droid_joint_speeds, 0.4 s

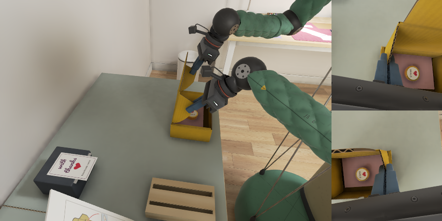R joints 10 29 -39 117 12 -84 40, 625 -129 920, 43 4 -90, 11 -99 1, 2. L joints 4 26 -43 116 -7 -68 44, 622 76 898, 68 -8 -73, -12 -99 -1, 2. Torso joints 945. Base. Camera 637 595 1328, 10 -75 -65, -99 -14 2

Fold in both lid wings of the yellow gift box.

[-0.20, -0.08, 0.00, 0.05, -0.54, 0.17, 0.40, 1.00, -0.21, -0.18, 0.04, -0.06, -0.68, 0.14, 0.43, 1.00, -0.001, 0.000, 0.000, 0.000]
